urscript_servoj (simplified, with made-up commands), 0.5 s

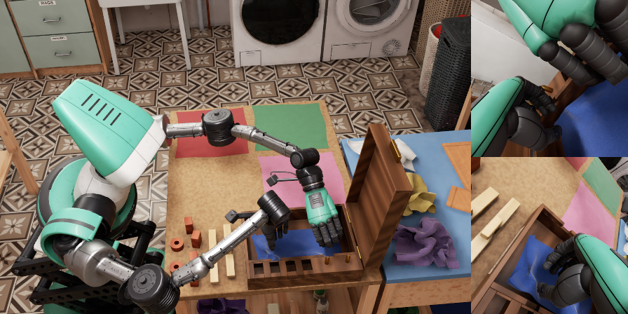R joints 128 31 -81 72 116 -92 -58, 619 -95 74, 13 -19 -97, -22 95 -21, 21, tips 15 29 124, 21 64 125, 4 64 126, -12 65 121, -27 66 110. L joints 123 10 -82 47 112 -56 -51, 758 -60 71, 34 -13 -93, -17 97 -19, 22, tips 15 -29 124, 21 -64 125, 4 -68 126, -13 -66 122, -27 -66 110. Torso joints 55. Base. Camera 711 -891 1171, -16 70 -70, 98 18 -4
right: servoj([2.2297, 0.5377, -1.4161, 1.2587, 2.0178, -1.6005, -1.0199])
right: rq_move(200)
right: set_thumb([0.015, 0.029, 0.124])
right: set_index([0.021, 0.064, 0.125])
right: set_middle([0.004, 0.064, 0.126])
right: set_ring([-0.012, 0.065, 0.121])
right: set_little([-0.027, 0.066, 0.110])
left: servoj([2.1523, 0.1698, -1.4365, 0.8198, 1.9526, -0.9728, -0.8937])
left: rq_move(196)
left: set_thumb([0.015, -0.029, 0.124])
left: set_index([0.021, -0.064, 0.125])
left: set_middle([0.004, -0.068, 0.126])
left: set_ring([-0.013, -0.066, 0.122])
left: set_little([-0.027, -0.066, 0.110])
set_torso([0.055])
set_base([0.000, 0.000, 0.0000])

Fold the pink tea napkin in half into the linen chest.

right: servoj([2.2849, 0.4667, -1.4139, 1.1928, 2.0463, -1.6333, -0.9900])
right: rq_move(201)
right: set_thumb([0.015, 0.029, 0.125])
right: set_index([0.021, 0.065, 0.125])
right: set_little([-0.027, 0.067, 0.110])
left: servoj([2.1891, 0.2102, -1.4069, 0.8329, 1.9583, -1.0354, -0.8901])
left: rq_move(201)
left: set_middle([0.004, -0.064, 0.126])
left: set_ring([-0.013, -0.065, 0.122])
left: set_little([-0.027, -0.067, 0.110])
set_torso([0.057])
set_base([0.000, 0.000, 0.0003])
